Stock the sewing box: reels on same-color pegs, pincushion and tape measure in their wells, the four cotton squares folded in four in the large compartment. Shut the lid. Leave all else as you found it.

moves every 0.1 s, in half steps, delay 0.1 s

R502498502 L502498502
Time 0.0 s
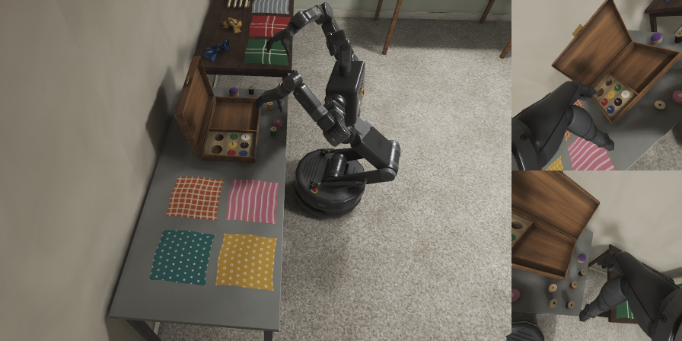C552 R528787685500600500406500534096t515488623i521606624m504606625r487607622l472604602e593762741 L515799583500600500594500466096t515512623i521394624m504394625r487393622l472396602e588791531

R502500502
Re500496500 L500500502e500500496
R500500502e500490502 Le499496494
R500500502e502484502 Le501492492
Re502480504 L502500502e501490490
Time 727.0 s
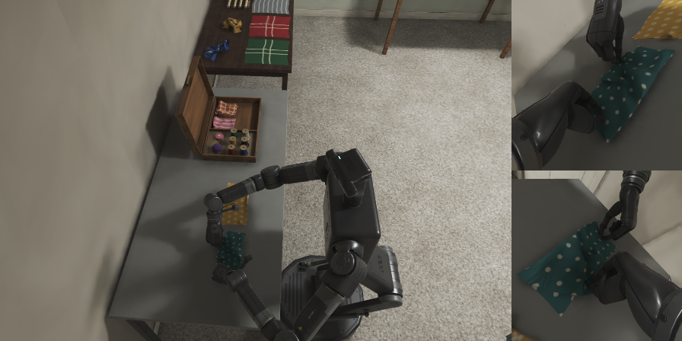C552 R453882441500600501505501400000t515540622i517553623m507544565r490541558l479540553e515834501 L463882402510598514583500444000t516463623i516443625m507456573r491459564l478460558e525828318

Rm500501498r499501498
Rl500501499
Rr499501499
Rr500501499l500501499
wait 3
R502504504
hold
R502506502
hold
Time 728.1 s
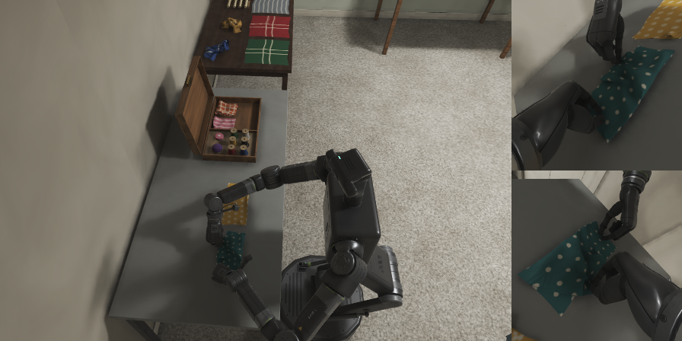C552 R453882441500600501505501400000t515540622i517553623m507545563r490543556l478542551e515834501 L463882402510598514583500444000t516463623i516443625m507456573r491459564l478460558e525828318

hold
R502500502
R504498504
R509494505
R511486505
R513478505
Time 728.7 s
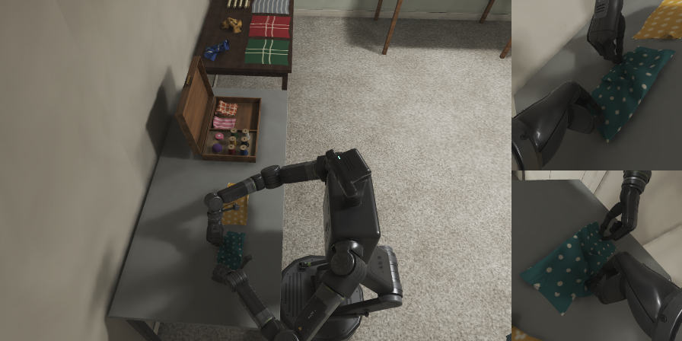C552 R454881442500600501505501400000t515540622i517553623m507545563r490543556l478542551e516834503 L463882402510598514583500444000t516463623i516443625m507456573r491459564l478460558e525828318

R515474505
R515474505
R515474505
R513476505
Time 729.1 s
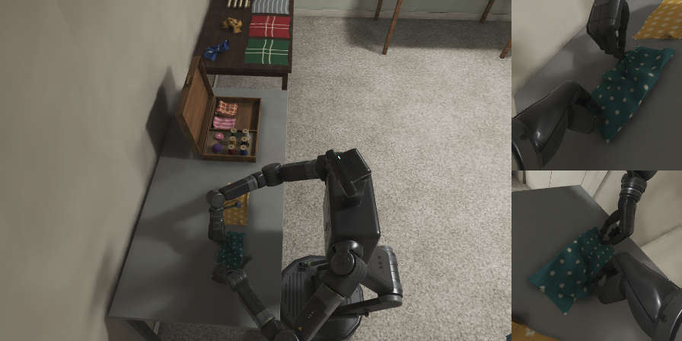C552 R456876442500600501505501400000t515540622i517553623m507545563r490543556l478542551e517834506 L463882402510598514583500444000t516463623i516443625m507456573r491459564l478460558e525828318

R511480505
R508486501
R504490502
hold
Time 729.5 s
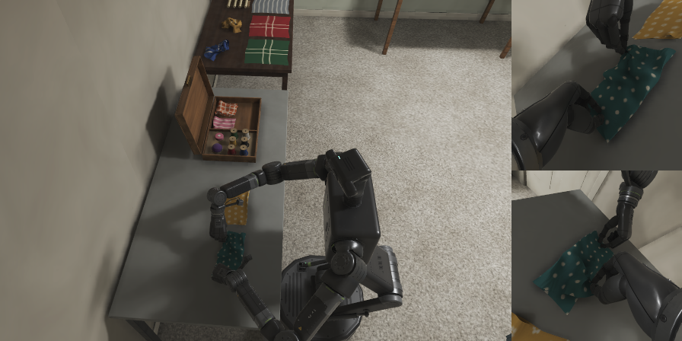C552 R458873443500600501505501400000t515540622i517553623m507545563r490543556l478542551e517834508 L463882402510598514583500444000t516463623i516443625m507456573r491459564l478460558e525828318

hold
R502498500
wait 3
R504498502
R508496503500502500500
R515494505500506500500
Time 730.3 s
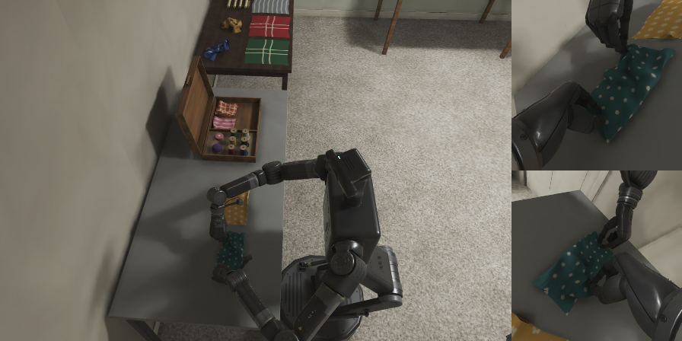C552 R458873443500600501505501400000t515540622i517553623m507545563r490543556l478542551e518834508 L463882402510598514583500444000t516463623i516443625m507456573r491459564l478460558e525828318

R518494504498508500500
R522492504498510500500
R525490506500510500500
R527490507500510498500
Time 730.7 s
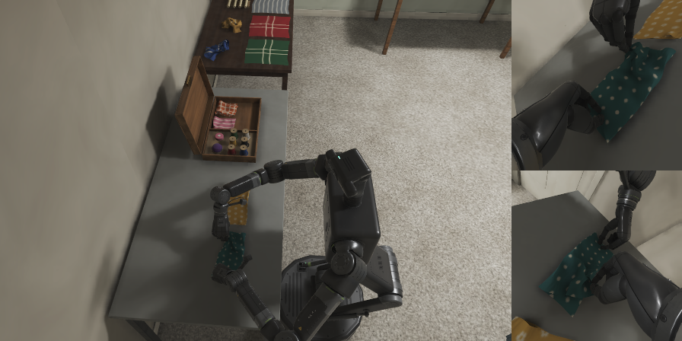C552 R462871444500600500498500400000t515540622i517553623m507545563r490543556l478542551e521836513 L463882402510598514583500444000t516463623i516443625m507456573r491459564l478460558e525828318

R527492505500512498500
R527490505500512500500
R529490505498512500500
R525492506498512500500
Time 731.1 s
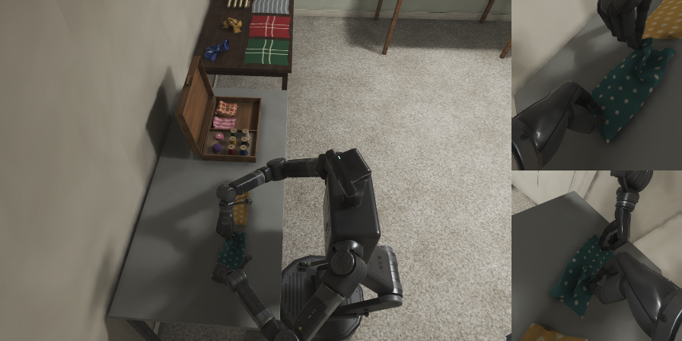C552 R468870445500600500490500401000t515540622i517553623m507545563r490543556l478542551e524838518 L463882402510598514583500444000t516463623i516443625m507456573r491459564l478460558e525828318

R521496506500512500500
R507506509500512500500
R495514513500510500500
R487520513500510500500
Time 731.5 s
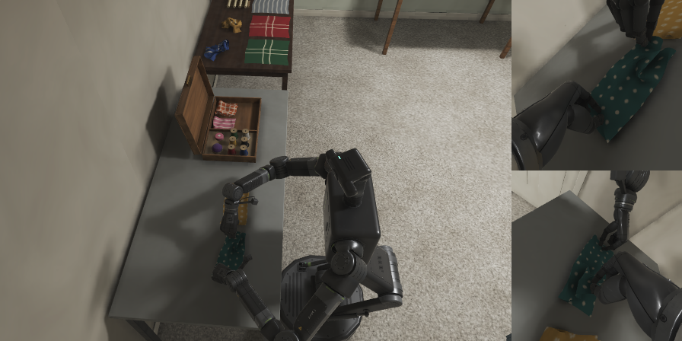C552 R469871446500600500481500402000t515540622i517553623m507545563r490543556l478542551e527839520 L463882402510598514583500444000t516463623i516443625m507456573r491459564l478460558e525828318

R483520512500510500500
R483522512500510500500
R483522512500508500500
R487520509500506500500
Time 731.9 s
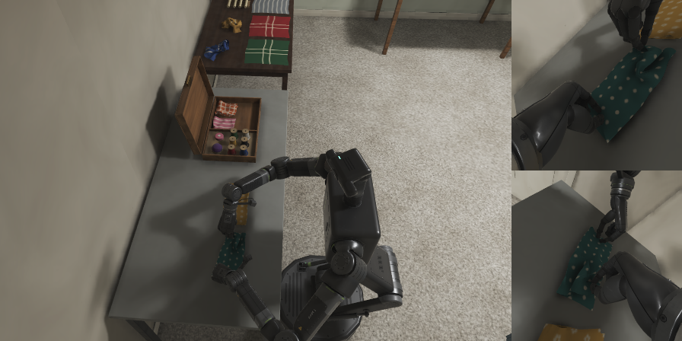C552 R466875448501600500476500403000t515540622i517553623m507545563r490543556l478542551e528840520 L463882402510598514583500444000t516463623i516443625m507456573r491459564l478460558e525828318

R489516509
R495512507500502502500
R498508504500502502500
R500502502
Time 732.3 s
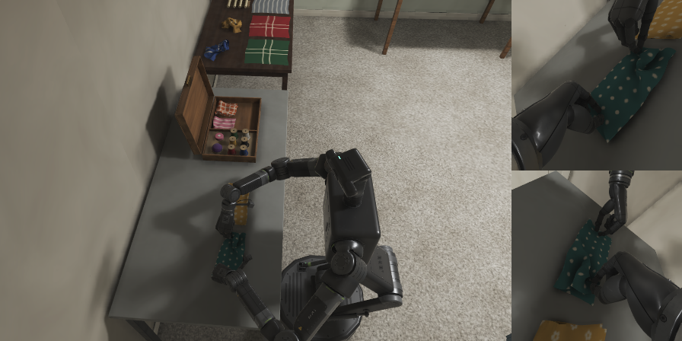C552 R464879450500600500473500404000t515540622i517553623m507545563r490543556l478542551e529841520 L463882402510598514583500444000t516463623i516443625m507456573r491459564l478460558e525828318

hold
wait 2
R500498500
R498498500
R494500503500498500500
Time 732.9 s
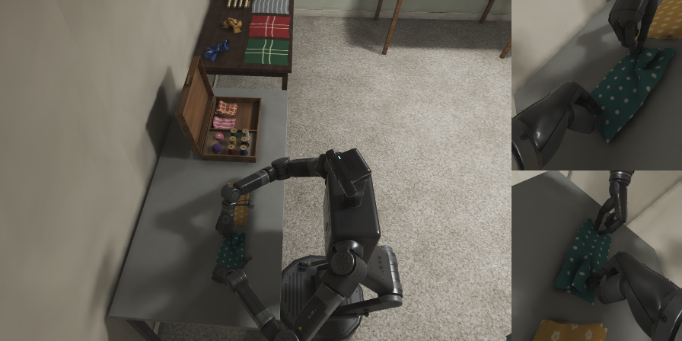C552 R464879450500600500473500404000t515540622i517553623m507545563r490543556l478542551e528841520 L463882402510598514583500444000t516463623i516443625m507456573r491459564l478460558e525828318

R490500503
R488500503500496500500
R490498503
R494498503500498500500
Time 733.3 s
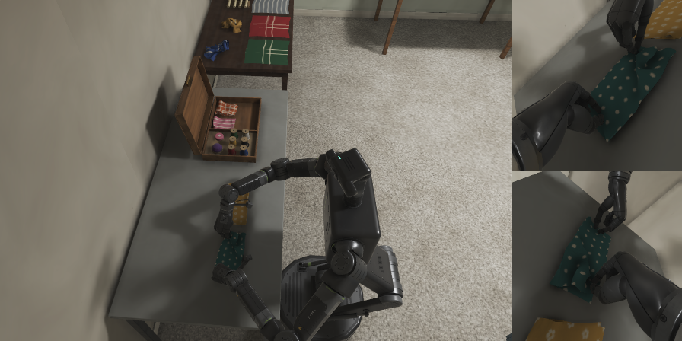C552 R461880450500600500475500403000t515540622i517553623m507545563r490543556l478542551e527840518 L463882402510598514583500444000t516463623i516443625m507456573r491459564l478460558e525828318

R496498502
hold
hold
hold
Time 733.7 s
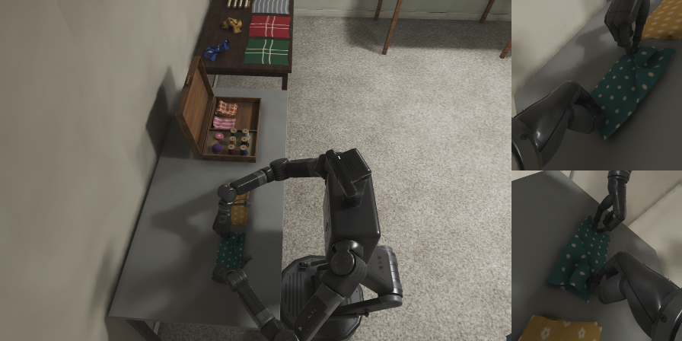C552 R460880451500600500475500403000t515540622i517553623m507545563r490543556l478542551e527840518 L463882402510598514583500444000t516463623i516443625m507456573r491459564l478460558e525828318

hold
Rt502519492i503482492r500500501l500500501
Rt501506497i501494497m500501503r500499504l501498502
Rt500492501i499508501m500497506r500498508l501499505
Rt499486502i497514502m499500508r500499506l501498504
Rt499485502i497515502m499499508r500499503l500499503
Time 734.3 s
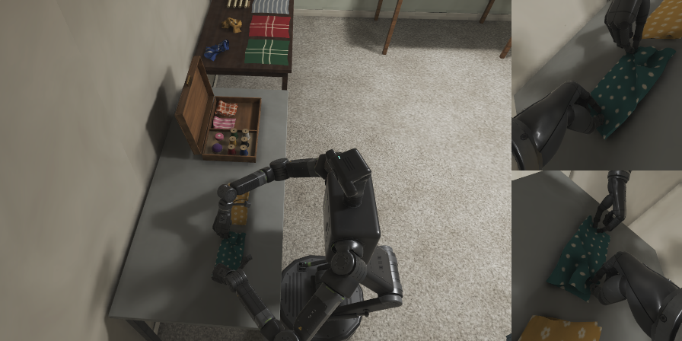C552 R460880451500600500475500403003t515534623i516560624m507543569r490541563l479540555e527840518 L463882402510598514583500444000t516463623i516443625m507456573r491459564l478460558e525828318

Rt500492501i499508501r500500502
Ri499502500m500500502r500500502l500500502
Rm500500501r500500502
Ri500499500l500500502
Rr500499501
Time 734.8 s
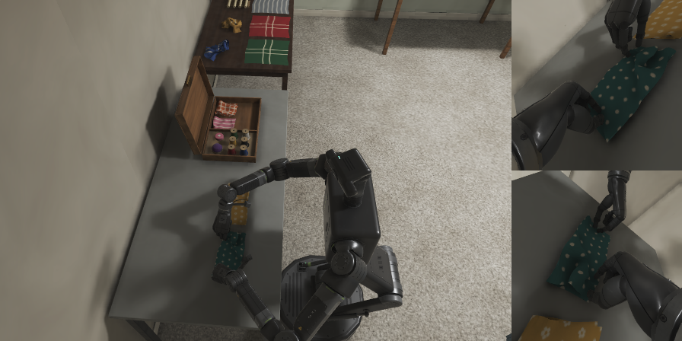C552 R460880451500600500475500403015t515526624i515567625m506543574r490540566l478540559e527840518 L463882402510598514583500444000t516463623i516443625m507456573r491459564l478460558e525828318

Rl500500501
hold
Rl501500501
hold
R502494500
R502488500l500499500
R502478502
R504472502
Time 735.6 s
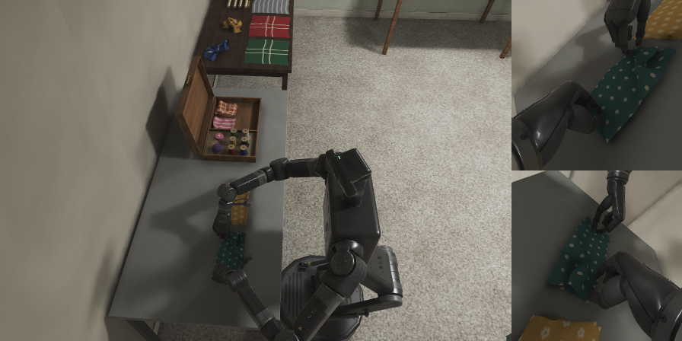C552 R461878451500600500475500403015t515526624i515567625m506543574r490540566l479539559e526839518 L463882402510598514583500444000t516463623i516443625m507456573r491459564l478460558e525828318

R508466499500498500500
R514466495
R523474492500496500500
R531488487500494500500
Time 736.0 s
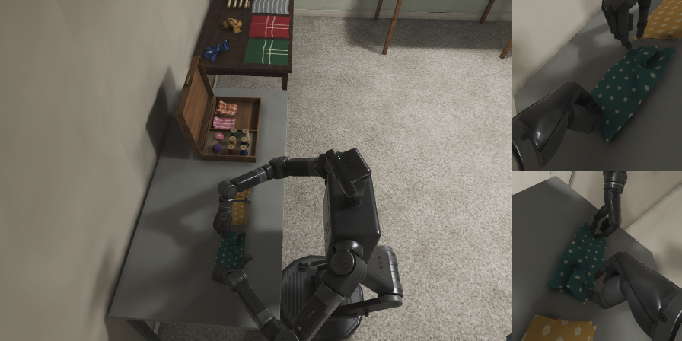C552 R464871450500600500477500403015t515526624i515567625m506543574r490540566l479539559e526838520 L463882402510598514583500444000t516463623i516443625m507456573r491459564l478460558e525828318

R537496484500492500500
R537498486500492500500e507502509
R537498486500492500500
R535498487500494500500
